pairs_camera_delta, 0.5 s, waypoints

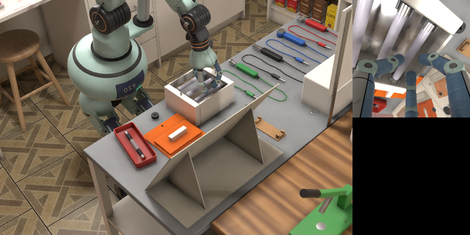R 107 -108 1755, 18 81 56, 64 33 -69, 27, tips 0 -21 147, 19 11 147, -18 11 147. Base. Camera 1218, -7 -74 -67

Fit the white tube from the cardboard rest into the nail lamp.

position x=+0 y=+0 z=+0 rotation rx=+0.0 ry=+0.0 rz=+0.0 grip=-18 thumb thumb_x=+0 thumb_y=+10 thumb_z=+0 index index_x=-7 index_y=-4 index_z=+0 middle middle_x=+9 middle_y=-5 middle_z=+0 | base forward=+0 left=+0 turn_left=+0.0
